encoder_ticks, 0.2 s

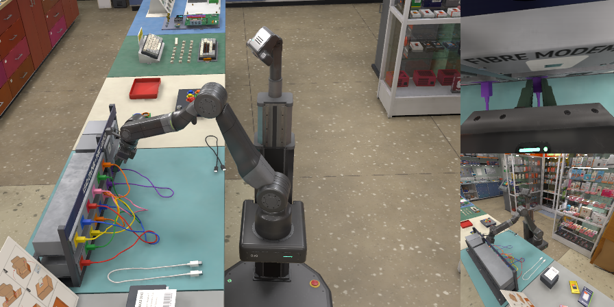R joints 98 38 70 9 43 -18, -74 -646 62, 4 -49 -87, -100 -8 0, 15. Torso joints 315. Base. Camera 1596 -13 1228, -83 -8 -54, -8 100 -3
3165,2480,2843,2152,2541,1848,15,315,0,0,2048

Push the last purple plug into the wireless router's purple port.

3164,2482,2842,2153,2541,1848,28,315,0,0,2048
